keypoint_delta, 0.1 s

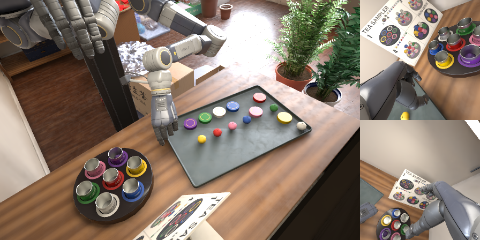R -174 155 364, 0 100 0, 49 0 -87, 96, tips 15 -12 123, 21 106 124, 4 106 125, -13 107 122, -28 104 102. L -98 534 438, 0 100 -4, -8 4 100, 24, tips 15 -20 124, 15 -74 126, 6 -44 74, -10 -41 65, -22 -39 59. Base. Camera 624, -5 73 69, 100 8 0

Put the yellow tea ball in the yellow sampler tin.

R500500500500499500500499500 L548501513499500498504501507t500500500i500500500m500500500r500500501l500500500 B500500500
